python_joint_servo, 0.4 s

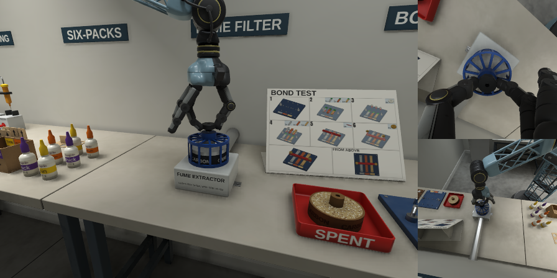R joints -18 69 -44 56 44 69 168, 950 0 185, 0 0 -100, -99 14 0, 30, tips 0 -28 175, 30 106 171, 0 25 177, -30 95 176. Torso joints 590. Camera 720 -564 334, 36 88 -31, 93 -38 0
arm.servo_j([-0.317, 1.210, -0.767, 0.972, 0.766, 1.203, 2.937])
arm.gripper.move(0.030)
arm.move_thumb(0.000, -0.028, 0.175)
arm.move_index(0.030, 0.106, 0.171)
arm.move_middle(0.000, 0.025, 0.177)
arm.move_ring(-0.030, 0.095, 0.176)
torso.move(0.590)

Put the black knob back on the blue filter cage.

arm.servo_j([-0.292, 1.190, -0.696, 0.972, 0.697, 1.179, 2.564])
arm.gripper.move(0.034)
arm.move_thumb(0.000, -0.031, 0.175)
arm.move_middle(0.000, 0.027, 0.177)
arm.move_ring(-0.030, 0.096, 0.176)
